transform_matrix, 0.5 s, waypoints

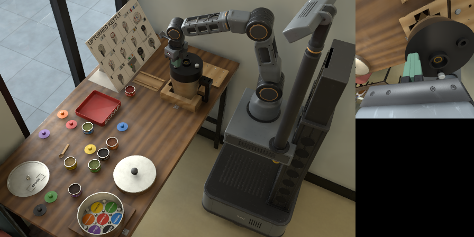R 477 65 238, 1 0 -100, -26 -97 0, 0. Base. Camera -59 1211 1420, 26 -57 -78, -91 -42 0
matrix: 0.965 -0.261 0.015 0.477 -0.261 -0.965 0.001 0.065 0.014 -0.005 -1.000 0.238; gripper: 0.000
base: 0.000 0.000 0.000

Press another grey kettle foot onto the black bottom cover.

matrix: 0.968 -0.253 0.002 0.477 -0.253 -0.968 0.001 0.065 0.002 -0.001 -1.000 0.246
base: 0.001 0.000 -0.001
